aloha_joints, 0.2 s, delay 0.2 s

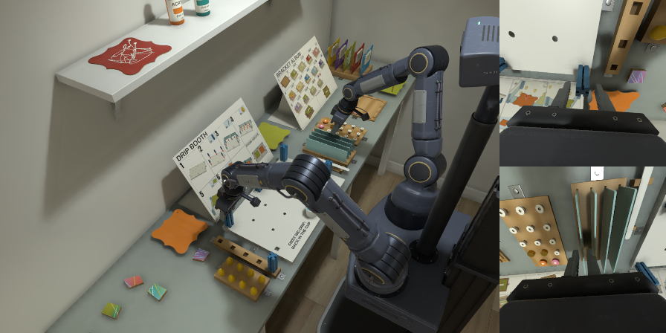R joints 7 17 -18 107 -11 35 -18, 451 -381 82, 26 0 -97, 0 100 0, 14. L joints -7 39 -7 85 -23 43 15, 591 210 74, 26 0 -97, 0 100 0, 46. Torso joints 470. Base. Camera 12 834 1097, 43 -58 -69, -83 -55 -6
[-0.129, 0.685, -0.128, 1.484, -0.394, 0.753, 0.257, 0.42, 0.128, 0.302, -0.311, 1.861, -0.198, 0.614, -0.314, 0.13, 0.470, 0.000, 0.000, 0.000]

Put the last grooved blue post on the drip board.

[-0.148, 0.473, -0.141, 1.679, -0.408, 0.770, 0.252, 0.42, 0.128, 0.303, -0.311, 1.861, -0.198, 0.614, -0.315, 0.13, 0.470, 0.000, 0.000, 0.000]
